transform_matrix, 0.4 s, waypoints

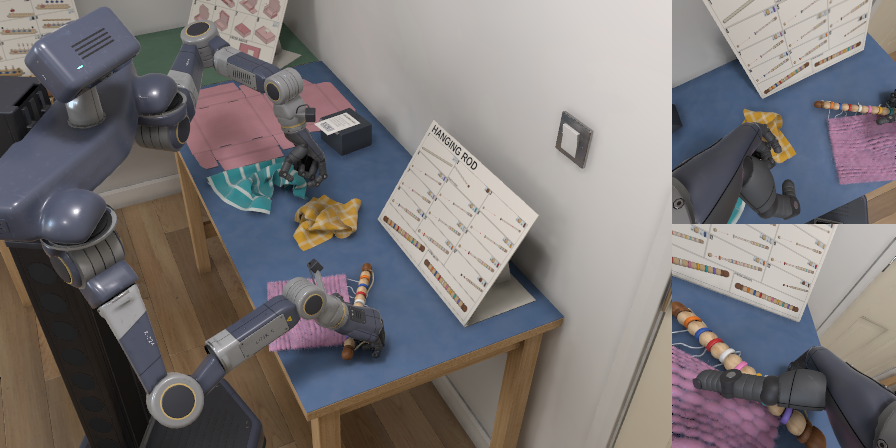R 550 -43 788, 0 20 -98, 97 22 5, 30, tips 107 0 80, 20 42 116, 4 48 117, -11 45 110, -33 64 111. L 369 252 971, -29 -50 -81, -73 -44 53, 26, tips 16 -19 107, 16 -75 108, 7 -44 74, -10 -40 66, -22 -39 59. Base. Camera 642 -1079 1953, -11 77 -63, 99 12 -2
right matrix: -0.227 0.974 0.004 0.550 0.954 0.221 0.201 -0.043 0.195 0.049 -0.980 0.788; gripper: 0.030; thumb: 0.107 0.000 0.080; index: 0.020 0.042 0.116; middle: 0.004 0.048 0.117; ring: -0.011 0.045 0.110; little: -0.033 0.064 0.111
left matrix: 0.622 -0.726 -0.293 0.369 -0.747 -0.437 -0.501 0.252 0.236 0.531 -0.814 0.971; gripper: 0.026; thumb: 0.016 -0.019 0.107; index: 0.016 -0.075 0.108; middle: 0.007 -0.044 0.074; ring: -0.010 -0.040 0.066; little: -0.022 -0.039 0.059
base: 0.000 0.000 0.000

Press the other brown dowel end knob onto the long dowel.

right matrix: -0.224 0.975 -0.006 0.550 0.954 0.220 0.204 -0.043 0.201 0.040 -0.979 0.782; gripper: 0.039; index: 0.021 0.047 0.121; middle: 0.002 0.062 0.124; ring: -0.012 0.050 0.117; little: -0.030 0.055 0.109
left matrix: 0.622 -0.726 -0.293 0.370 -0.747 -0.437 -0.501 0.252 0.235 0.531 -0.814 0.971; ring: -0.010 -0.040 0.065; little: -0.021 -0.039 0.058
